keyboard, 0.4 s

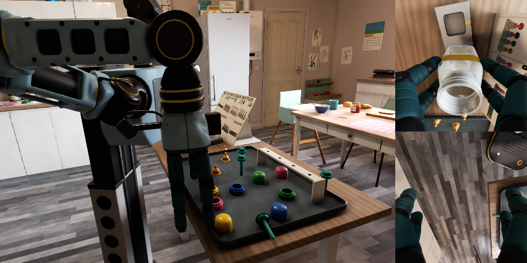R -24 199 328, 0 100 0, -16 0 99, 112, tips 19 -66 131, 19 66 131, -19 66 131, -19 -66 131. L -31 290 1561, 1 100 -2, 94 0 34, 48, tips 18 31 131, 19 -33 131, -19 -33 131, -19 31 131. Base. Camera 492, -1 29 96, 100 5 0

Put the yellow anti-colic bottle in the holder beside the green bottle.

L> a17 f76 w21 q6 x15
